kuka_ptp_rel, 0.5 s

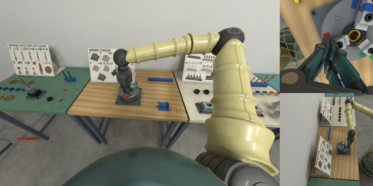R joints 114 38 75 121 -74 -80 43, 596 -52 988, 1 0 -100, 59 -81 0, 3. Torso joints 576. Base. Head -15 45. Camera 129 -21 1427, 68 -18 -71, -26 -97 0

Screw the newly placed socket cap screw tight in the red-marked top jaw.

PTP_REL {A1 -3.72, A2 0.76, A3 4.17, A4 -0.11, A5 -1.49, A6 -2.81, A7 -49.39}
GRIP(18.1)
